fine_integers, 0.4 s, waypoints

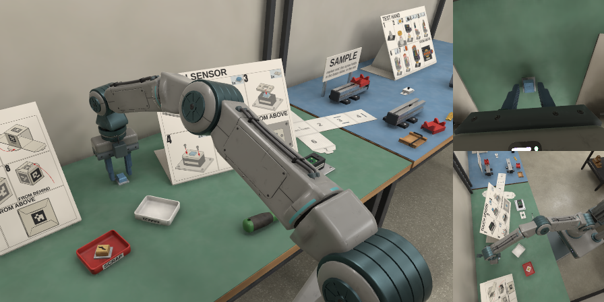R 754 -104 28, 0 1 -100, -32 -95 0, 38. Base. Camera 29 373 636, 50 -67 -54, -79 -61 2
75420,-10379,2768,-30945,5158,70,3805,0,0,0

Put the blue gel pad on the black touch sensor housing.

75410,-10395,1933,-30944,5150,52,3805,5,-7,2
